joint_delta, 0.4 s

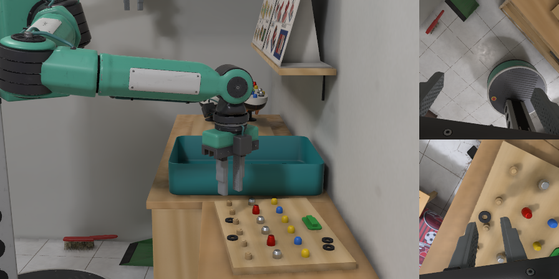R joints 105 121 -111 101 -99 84 -115, 230 -739 83, 1 1 -100, 99 10 1, 29. L joints 142 53 -125 94 120 -98 33, 551 371 438, 0 0 -100, 0 -100 0, 110. Torso joints 611. Base. Camera -349 -1545 431, 53 81 -24, 84 -55 0

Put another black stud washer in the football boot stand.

R495499465473495454484500 L501499500499501499500500 T499 B500500500
